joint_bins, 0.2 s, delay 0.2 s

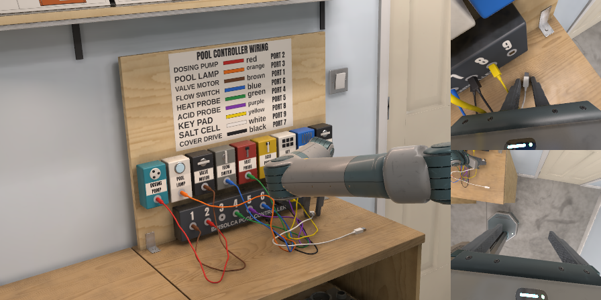R joints -9 135 43 93 -41 108 -147, 424 -379 560, 0 0 -100, 0 -100 0, 128. L joints 76 18 -87 78 64 -69 39, 763 25 16, 34 -15 -93, -41 -91 0, 28. Torso joints 668. Base. Camera -643 1184 783, 82 -49 -29, -53 -85 -5

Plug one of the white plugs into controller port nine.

128 128 128 128 128 128 128 255 128 128 128 128 128 128 128 1 128 128 128 128
